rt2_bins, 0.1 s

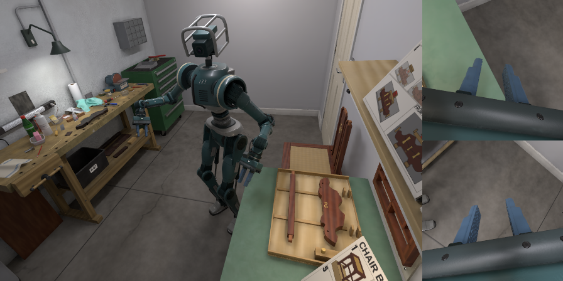R 451 -245 963, 34 56 -75, 93 -10 35, 41. L 224 488 910, 66 10 -75, 0 -99 -14, 33. Base. Camera 780 1136 1713, -44 -72 -54, -81 58 -10

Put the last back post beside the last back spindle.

0 128 128 128 128 128 128 161 127 130 128 126 131 130 178 128 128 128
